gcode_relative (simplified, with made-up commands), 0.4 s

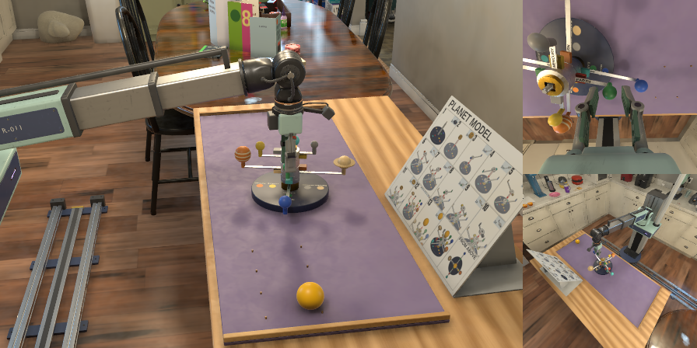R 831 -57 147, 0 0 -100, 0 -100 0, 39. Camera 594 -1371 819, 12 88 -47, 99 -14 -2

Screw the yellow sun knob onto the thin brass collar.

G91 G1 X-3.4 Y-62.2 Z18.9 A0.0 B-0.1 C12.2 S38.6
